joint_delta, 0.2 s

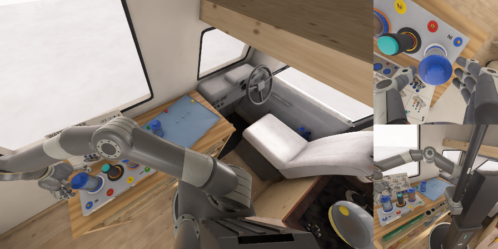R joints -67 62 35 58 -56 81 -72, 147 716 193, 0 0 -100, -84 55 0, 94, tips 0 -60 176, 30 57 178, 0 58 179, -30 57 178. Torso joints 841. Base. Camera 10 154 897, 55 -3 -84, -5 -100 0

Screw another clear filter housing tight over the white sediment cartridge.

R499500499498501502504490t500509500i500492500m500493500r500492500 B500500500
